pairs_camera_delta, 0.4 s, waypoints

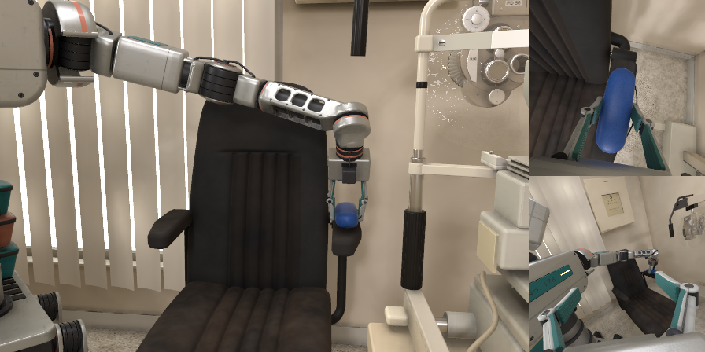R -511 -237 657, 54 -8 84, 83 20 -52, 144. L 213 95 1259, 6 83 56, 99 2 -14, 58. Camera 558, 0 -98 -17

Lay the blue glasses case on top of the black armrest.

R: position x=+0 y=+0 z=+0 grip=+1 | L: position x=-1 y=+12 z=+2 grip=-9
